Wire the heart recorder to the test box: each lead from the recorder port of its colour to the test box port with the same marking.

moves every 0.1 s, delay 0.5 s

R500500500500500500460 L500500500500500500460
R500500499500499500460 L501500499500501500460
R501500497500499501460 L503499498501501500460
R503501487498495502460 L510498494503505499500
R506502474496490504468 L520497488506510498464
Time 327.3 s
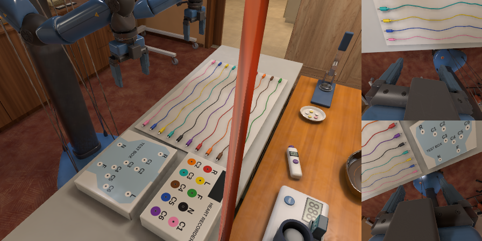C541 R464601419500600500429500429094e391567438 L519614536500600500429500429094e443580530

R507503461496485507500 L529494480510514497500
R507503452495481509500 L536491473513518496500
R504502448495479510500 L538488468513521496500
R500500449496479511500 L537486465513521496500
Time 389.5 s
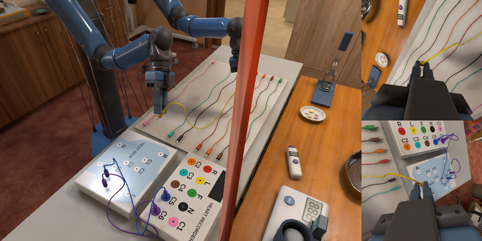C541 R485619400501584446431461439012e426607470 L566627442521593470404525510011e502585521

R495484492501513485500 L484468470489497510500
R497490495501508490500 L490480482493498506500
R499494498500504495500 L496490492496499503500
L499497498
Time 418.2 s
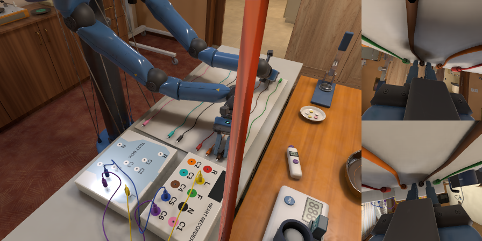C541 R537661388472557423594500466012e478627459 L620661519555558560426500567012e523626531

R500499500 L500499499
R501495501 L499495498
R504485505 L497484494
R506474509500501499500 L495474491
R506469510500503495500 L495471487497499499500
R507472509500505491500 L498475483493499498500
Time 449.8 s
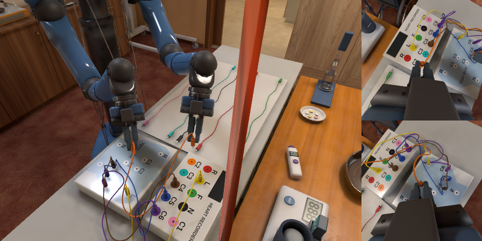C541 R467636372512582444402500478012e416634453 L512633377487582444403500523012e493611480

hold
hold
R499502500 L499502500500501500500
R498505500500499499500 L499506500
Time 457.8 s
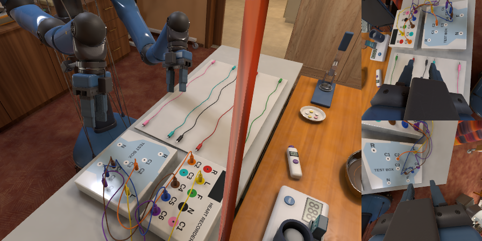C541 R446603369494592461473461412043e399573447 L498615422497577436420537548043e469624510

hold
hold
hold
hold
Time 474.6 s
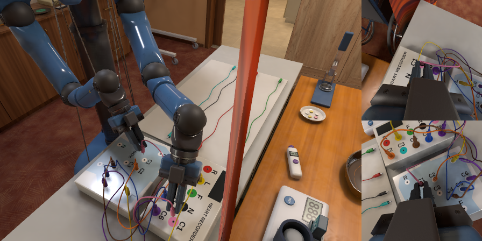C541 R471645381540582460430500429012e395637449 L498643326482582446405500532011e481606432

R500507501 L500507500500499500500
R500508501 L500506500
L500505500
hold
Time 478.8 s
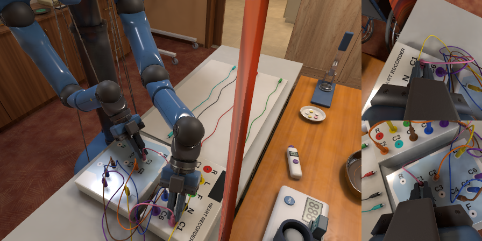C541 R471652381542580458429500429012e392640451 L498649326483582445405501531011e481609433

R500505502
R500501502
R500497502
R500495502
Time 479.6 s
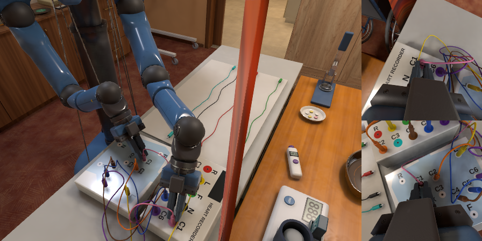C541 R471652381540582459429500429012e393640451 L498649326482582446405500531011e481609433

R501494501
R499499502500500500500
R499500502
hold
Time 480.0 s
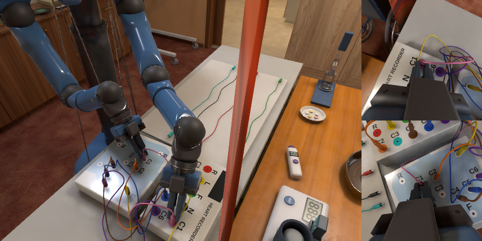C541 R471652381540583461429500429012e393639451 L498649326482582446405500531011e481609433

hold
R499498501500500499510 L500498501500500500510
hold
R499498501499500500500
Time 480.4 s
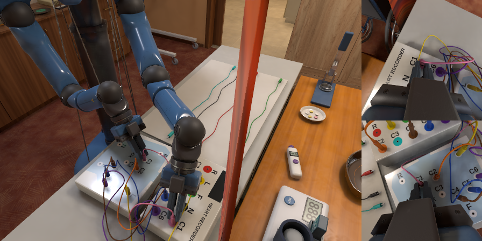C541 R471652381539583461429500429012e393639450 L498649326482582446405500531011e481609433

hold
hold
hold
R500500500 L500501500
R500496501 L500499501
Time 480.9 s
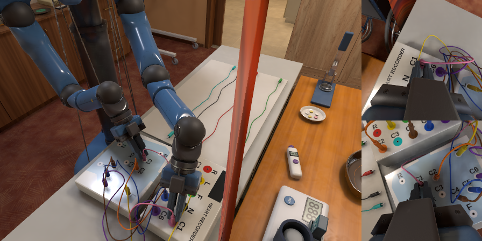C541 R471651381540583460429500429022e393639450 L498649326482582446405500531015e481608433

R498489503499500499500 L501493503
R495481506 L502483507
R492474507499499500521 L504474511500501499521
R491467504498498502500 L506468513500502497500
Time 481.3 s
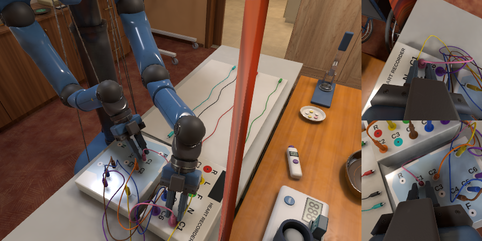C541 R471651381540583460429500429022e393639451 L498649326482582446405500531021e481608433

R490464497496496505500 L509464512500505494500
R491465484492493509500 L513463507501510489500
R491465472489489512500 L516462503501514484500
R489465465488487514500 L517462502502516482500
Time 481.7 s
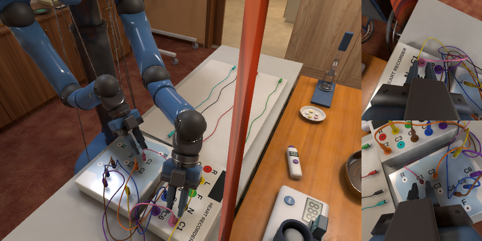C541 R469642383540582459430499428022e394638450 L500640330482582446405501532021e482610434

R488463464487487516500 L517461503503517480500
R486461464487486517500 L517459505503518480500
R485461467488487517500 L516459507504517481500
R485465472490489516500 L515463508504515483500
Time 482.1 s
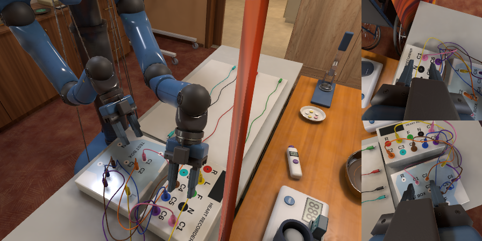C541 R465628377535582454439483422043e398631444 L505626333488585448412515545042e484605432

R487472478492491513500 L511470506503512487500
R492483487495494508500 L507482503502507493500
R496492494497497504500 L503492502501503497500
R499497498
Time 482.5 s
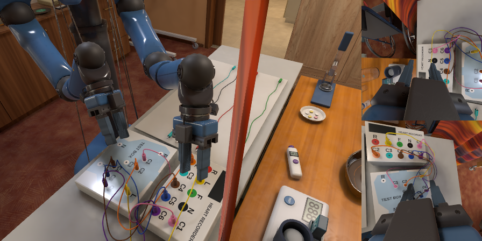C541 R459612361525580445464455418043e402618435 L513608335501589454434536567042e485591429

hold
hold
hold
hold
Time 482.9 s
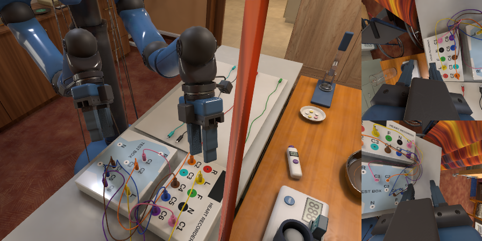C541 R455603354520578441479444419043e403611431 L516600337507590456449541575042e486585428

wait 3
L499499499 B499500501
B497501508
L500499501 B493502519
B488503531
L502499503500500500500 B483504542
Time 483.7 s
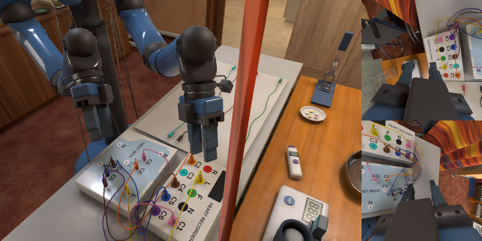C541 R455603354520578441479444420043e403611431 L516600337507590456448541575042e486585428

B479505552
B476505561
L500498502 B474506567
B472506572
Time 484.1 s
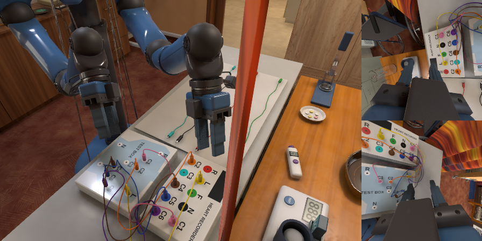C541 R464604360523578442483445418043e408611435 L525600345510590457444541572042e490585435

B471506574
B470506576
B470506575
B471505573
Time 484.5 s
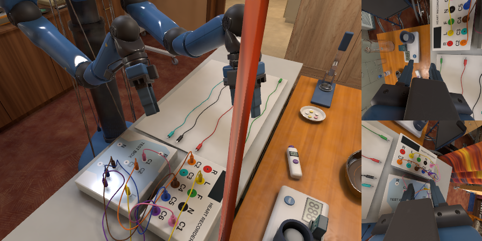C541 R492603386533578447498445417043e423611449 L555600383517590459432541561042e504585465

B474505568
B477505561
B480505553
B483504544
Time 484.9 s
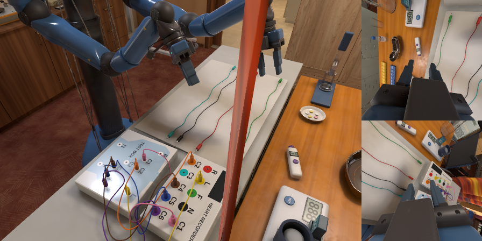C541 R523603431545578457520444419043e438611471 L585600444527590465419541542042e514585505

B487503533
B492502521
B497501510
hold
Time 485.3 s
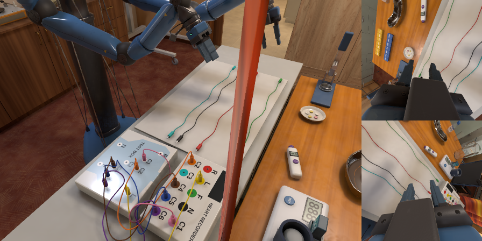C541 R536603463552578465533444424043e447611491 L594600486532590470413541528042e514585539

hold
hold
hold
hold
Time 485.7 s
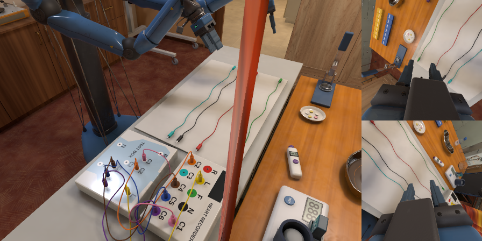C541 R539603477554578469538444426043e449611499 L596599505535590472411541521042e513585551

R499501499499500501500 L499501502501500500500
R498505494498500502500 L500506502502500500500
R495513484495500505500 L500518505506500499500
R491522475492500509500 L499529510511500497500
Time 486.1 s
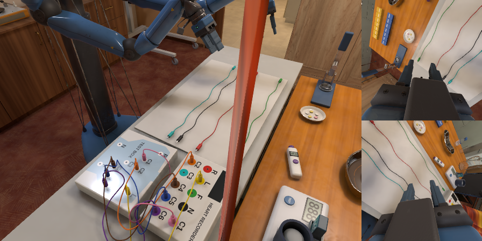C541 R540603476554578469538444426043e449611499 L597600504535590472411541522042e513585551

R486530466489500513500 L497538516515501497500
R481535460487500516500 L496543520517501497500
R478536458487500518500 L494545522519501496500
R476536459487500519500 L491543524520501496500
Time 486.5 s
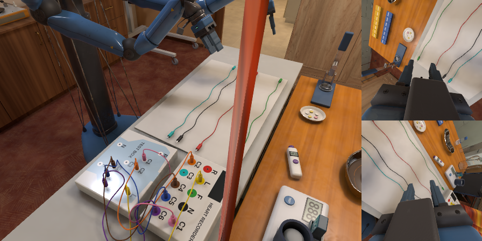C541 R538607472550579465542443429043e449612498 L597605506536591479412540524042e512587551

R472534459488499520500 L489540525521502497500
R470533461489499521500 L487538526521502498500
R468531462489499522500 L485535527521501498500
R466531464490498523500 L484532528522502498500
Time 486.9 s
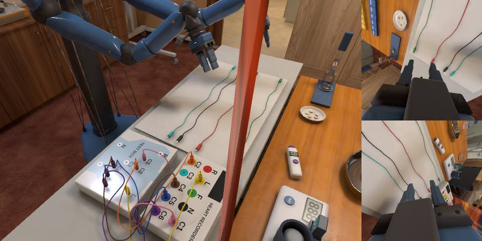C541 R530623454529581450556443440043e446617494 L595624515541591503415537536042e508601549

R465528465491497524500 L482528528522502498500
R464526467492497524500 L480524528521502498500
R463524469493498524500 L478520527521502499500
R464522473494498524500 L478517526521501499500
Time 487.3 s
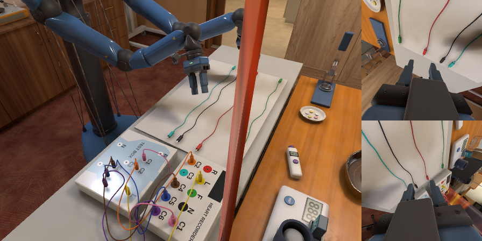C541 R516638437504577437575456451043e442622490 L589641526544585530417526549042e500616549

R468518477495498521500 L481513523519501499500
R475514483497499517500 L484509518515501499500
R484507490498500510500 L490504511509501499500
R493503496499500504500 L495502505504500500500
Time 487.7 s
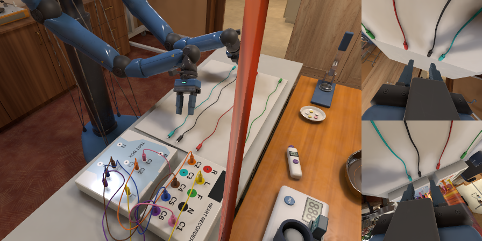C541 R502648424483568429588478457043e437627486 L581650537548572551419513557042e490630551

R498501499
R500499500500500501500
hold
hold
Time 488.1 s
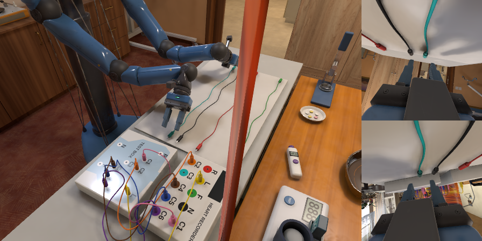C541 R490655416467558425591499460043e434630484 L574654545550558565420501561042e482638554

hold
hold
hold
R500500499
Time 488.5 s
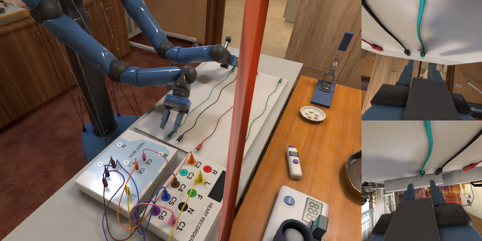C541 R490655416467557425591500460043e434630484 L574655546549558565420500560042e482638554

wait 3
R501501501500499499488 L501501501500500500488
R502503501 L502502502
R504506502 L503506504
R505509502 L504509505
R504511502 L503511503
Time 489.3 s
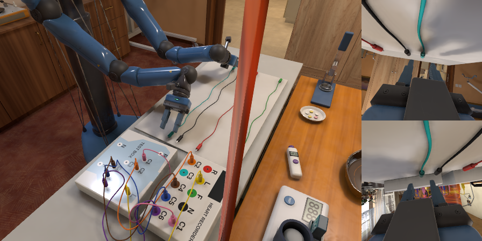C541 R490655415467557425591500460043e434630483 L574655546549558565420500560042e482638554

R502511501 L501511501
R500508500 L500508500
R499504500 L500504500
hold
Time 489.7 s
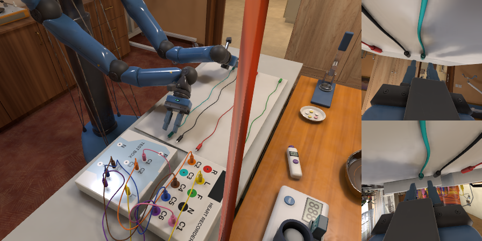C541 R492657416468558425592500460031e435629484 L575657547549558565420500560030e483638554

hold
R500501500500500500470 L500500500500500500470
hold
hold
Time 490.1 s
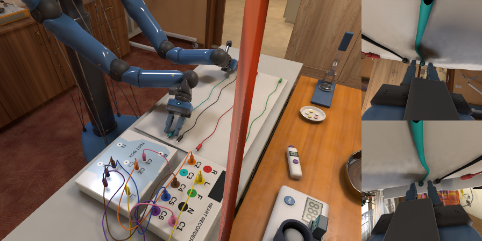C541 R492661416468557425592499460031e435629484 L576661547549557565420500560030e482639555

hold
hold
hold
hold
hold
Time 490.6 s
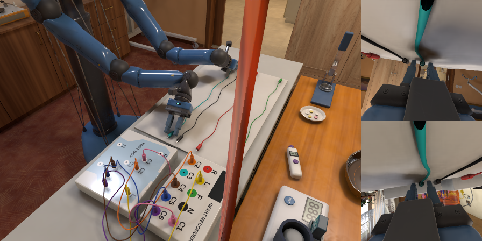C541 R492661416468557425592499460012e435629484 L576661547549557565420500560030e482639555

hold
hold
hold
hold
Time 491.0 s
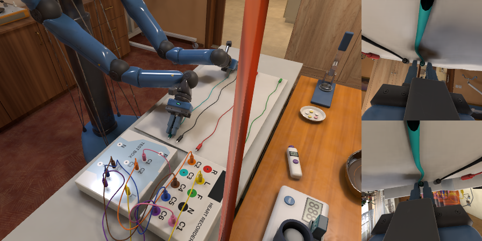C541 R492661416468557425592499460012e435629484 L576661547549557565420500560012e482639555

hold
hold
L501501500
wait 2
R501498500 L501499499
R502495501 L500495498
R504484505 L497484494
R505474509500500499500 L495475490
